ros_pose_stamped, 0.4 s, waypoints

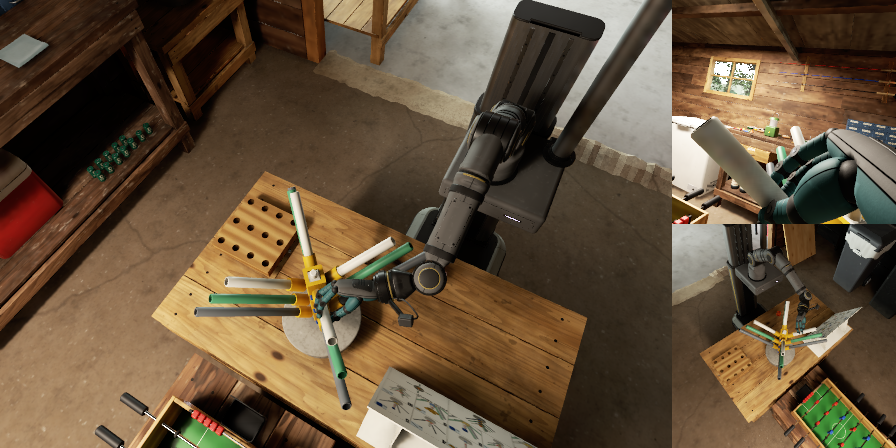R 707 -161 1091, 69 -33 -65, 3 -87 49, 15, tips 10 23 107, 19 50 105, 2 53 107. Base. Camera 920 11 1918, -42 -27 -87, -49 87 -3
pose: {position: {x: 0.7072, y: -0.1607, z: 1.0909}, orientation: {x: 0.901, y: 0.109, z: 0.354, w: 0.228}}
gripper: {position: 0.0155}
thumb: {thumb_x: 0.0097, thumb_y: 0.0233, thumb_z: 0.1068}
index: {index_x: 0.0195, index_y: 0.0502, index_z: 0.1050}
middle: {middle_x: 0.0021, middle_y: 0.0526, middle_z: 0.1070}
base: {forward: 0.0000, left: 0.0000, turn_left: 0.000}

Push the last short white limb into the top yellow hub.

pose: {position: {x: 0.7067, y: -0.1618, z: 1.0896}, orientation: {x: 0.901, y: 0.108, z: 0.353, w: 0.227}}
gripper: {position: 0.0468}
thumb: {thumb_x: 0.0060, thumb_y: 0.0037, thumb_z: 0.1041}
index: {index_x: 0.0189, index_y: 0.0623, index_z: 0.1040}
middle: {middle_x: 0.0016, middle_y: 0.0656, middle_z: 0.1068}
base: {forward: 0.0000, left: 0.0001, turn_left: 0.000}
